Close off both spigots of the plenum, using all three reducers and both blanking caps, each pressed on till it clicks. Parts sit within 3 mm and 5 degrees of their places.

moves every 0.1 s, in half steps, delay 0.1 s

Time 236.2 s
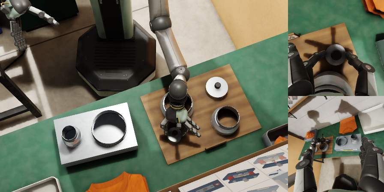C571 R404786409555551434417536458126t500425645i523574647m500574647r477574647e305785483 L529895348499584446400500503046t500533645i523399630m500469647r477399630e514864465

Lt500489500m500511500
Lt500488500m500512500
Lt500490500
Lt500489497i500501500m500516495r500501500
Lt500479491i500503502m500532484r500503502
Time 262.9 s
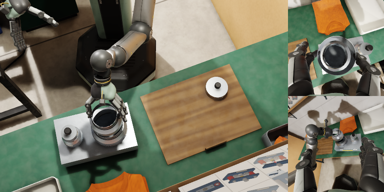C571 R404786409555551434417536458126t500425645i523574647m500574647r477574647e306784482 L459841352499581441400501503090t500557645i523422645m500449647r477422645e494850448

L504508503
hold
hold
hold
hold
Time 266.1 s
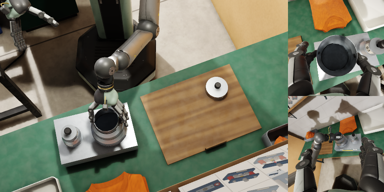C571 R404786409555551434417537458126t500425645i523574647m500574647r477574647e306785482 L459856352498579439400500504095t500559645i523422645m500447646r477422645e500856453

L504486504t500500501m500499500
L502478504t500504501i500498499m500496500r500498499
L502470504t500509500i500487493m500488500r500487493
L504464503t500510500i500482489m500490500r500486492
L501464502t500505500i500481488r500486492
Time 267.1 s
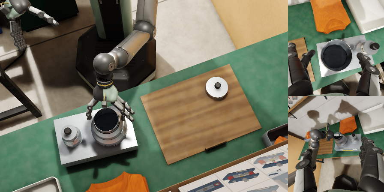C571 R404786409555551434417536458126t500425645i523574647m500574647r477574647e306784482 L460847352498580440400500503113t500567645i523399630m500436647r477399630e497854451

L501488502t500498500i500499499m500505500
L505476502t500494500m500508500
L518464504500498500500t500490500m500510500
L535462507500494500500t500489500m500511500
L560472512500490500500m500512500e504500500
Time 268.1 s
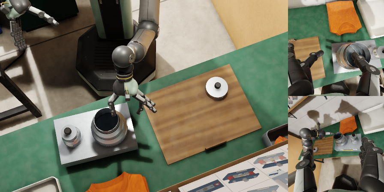C571 R404786409555551434417536458126t500425645i523574647m500574647r477574647e306784482 L486841357506579439401499489070t500550645i523398629m500462647r477399631e504858455

L602530529499482498500t500490500m500504500
L601532532499482498500t500491500
L600532534500484500500t500491500e532524542
L599532535498484501500t500497500m500506499r500498498e526524543
L598532538497482499500t500487498i500502502m500522494r500501500e532522545
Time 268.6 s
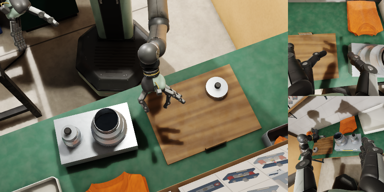C571 R404786409555551434417536458126t500425645i523574647m500574647r477574647e305785483 L511849364515579440403500476055t500540645i523398629m500467647r477399631e513864464

L597532541499482498500t500498500i500499500m500499500r500498498e535518547
L596532543499484498500t500499500m500496501
L592532545499484498500t500500501m500488503
L592534550500482500500
L592534552500482500500t500499500r500496496
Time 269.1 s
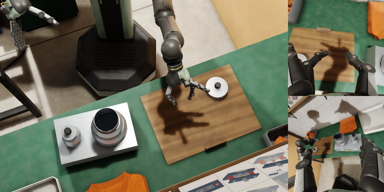C571 R404786409555551434417536458126t500425645i523574647m500574647r477574647e305785483 L540859376526578443409500459047t500535645i523397629m500470647r477401632e521870481

L588534554499482498500
L585532558497482499500
L585536562497482499500r500498498
L580538560499482498500
L574536557499484498500
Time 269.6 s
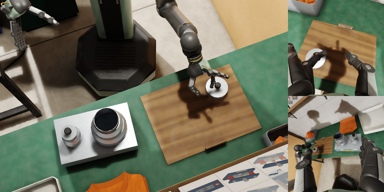C571 R404786409555551434417536458126t500425645i523574647m500574647r477574647e305785483 L564870392535577447417499445048t500534645i523397629m500468647r477401632e523874497

L563534553500486500500
L549532543500488500500r500497498
L537530533499492498500
L522522522499494498500r500496496
L511516512
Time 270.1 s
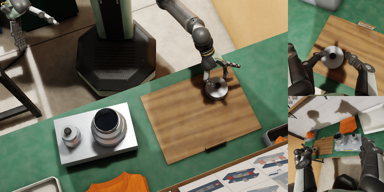C571 R404786409555551434417536458126t500425645i523574647m500574647r477574647e305785482 L578879404541577450423499436048t500534645i523397629m500468647r477400631e522875507

L504508504
L501504502
hold
L499500503
hold
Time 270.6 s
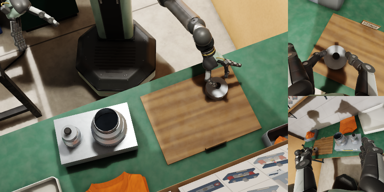C571 R404786409555551434417536458126t500425645i523574647m500574647r477574647e305785482 L579881404542576451424500435048t500534645i523397629m500468647r477398629e523875508

hold
hold
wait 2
L498500501
hold
hold
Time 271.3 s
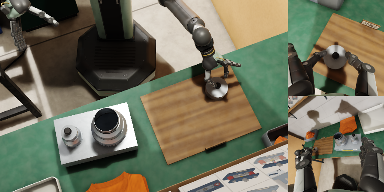C571 R404786409555551434417536458126t500425645i523574647m500574647r477574647e306785482 L579881404542576451424500435048t500534645i523397629m500468647r477398629e523875508

L501498502
hold
L501506502
L500522500
L499536498
L499546498e528492524
L499546498501502502500e529492521
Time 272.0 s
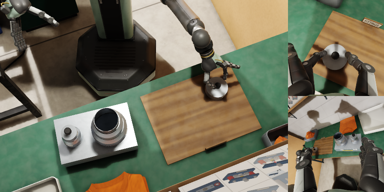C571 R404786409555551434417536458126t500425645i523574647m500574647r477574647e305785482 L578887403542576451424500435048t500534645i523397629m500468647r477398629e527874513

L501538502e520494517
L501524502500500500500e508496512
L501514502e504498504
Le504500503
L499500503
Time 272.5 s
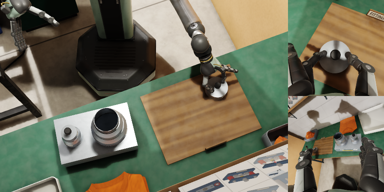C571 R404786409555551434417536458126t500425645i523574647m500574647r477574647e306785482 L579895403541577451424500436048t500534645i523397629m500468647r477398629e530873516

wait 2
Lt500498500m500502500
Lt500495500m500506500
Lt500491500m500509500
Lt500489500m500511500
Lt500488500m500512500
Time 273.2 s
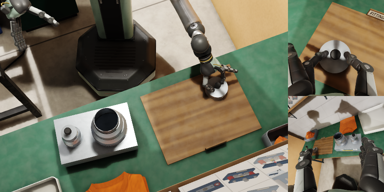C571 R404786409555551434417536458126t500425645i523574647m500574647r477574647e306785482 L578895403541577451424500436037t500529645i523397629m500474647r477398629e530873516

Lt500496500m500502500
Lt500492497i500502502m500513495r500502502
Lt500482492i500504504m500530485r500504504
Lt500471485i500507506m500544472r500506505
Lt500470484i500507506m500543472r500506505
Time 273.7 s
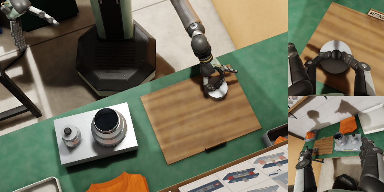C571 R404786409555551434417536458126t500425645i523574647m500574647r477574647e306785482 L578895403541577451424500436021t500521644i523400632m500482646r477400632e530873516

Lt500469484i500506505m500544471r500506505
L501488502i500506505r500506505
L498476501i500506504r500507505
L490462494500502500500i500505503
L480452488500506500500i500504502
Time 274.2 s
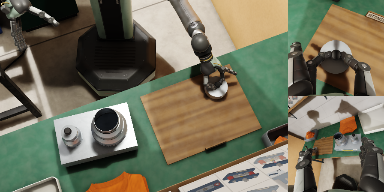C571 R404786409555551434417536458126t500425645i523574647m500574647r477574647e306785482 L577890403541577451423500436020t500520644i523410639m500482646r477410639e529873513

L466446477500508500500i500505503r500504502
L452444466500510500500i500506504r500505503
L442440460500514500500i500507504r500505503
L432440458500516500500i500504502r500505503
L426442457500516500500
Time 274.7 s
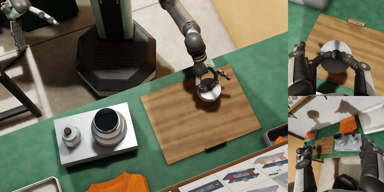C571 R404786409555551434417536458126t500425645i523574647m500574647r477574647e306785482 L563875393535577447416500445020t500520644i523418644m500482645r477416643e524874500

L422446457500516500500i500501500r500502501
L421448459500516500500i500502501
L420450462500518500500
L419452465498518501500i500503501r500501500e470490441
L417452464499518503500
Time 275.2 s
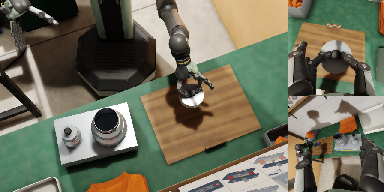C571 R404786409555551434417536458126t500425645i523574647m500574647r477574647e306785482 L541861381527577442409500459020t500520644i523420645m500482645r477418644e521872486

L416450466501516502500
L415452469500516500500i500501500r500502501
L415452474500518500500
L414452476500518500500
L413452479498516501500
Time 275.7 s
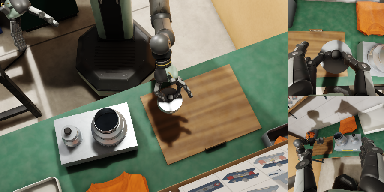C571 R404786409555551434417536458126t500425645i523574647m500574647r477574647e306785482 L517848372517577438403501474020t500520644i523423645m500482645r477421645e514867471

L414454481499516503500
L412454482501516502500e451476453
L409454484500518500500
L410456487500518500500
L412458491498516501500
